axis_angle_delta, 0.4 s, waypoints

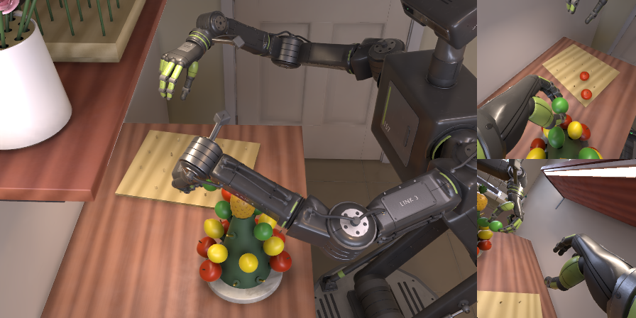R 612 -200 295, 38 43 -82, 53 63 57, 58, tips 15 10 124, 23 83 126, 6 83 126, -10 41 66, -22 39 59. L 565 46 215, -43 -23 -87, -72 67 18, 29, tips 15 -21 124, 25 -65 126, 6 -65 125, -10 -43 56, -22 -42 51. Base. Camera 623 878 1015, -11 -74 -66, -99 17 -2

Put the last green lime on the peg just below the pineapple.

right position: 0.0 0.1 0.0; gripper: 5.9; thumb: 0.0 0.0 0.0; index: 0.0 0.0 0.0; middle: 0.0 0.1 0.0; ring: 0.0 0.0 -0.1; little: 0.0 0.0 0.0
left position: 1.2 16.1 0.8; rotation: -0.44 0.56 0.70 21.2; gripper: 1.4; thumb: 0.2 -2.0 -0.5; index: -0.2 1.2 -0.4; middle: 0.0 0.7 -0.3; ring: 0.0 0.0 0.0; little: 0.0 0.0 0.1
base: 0.0 0.0 0.0
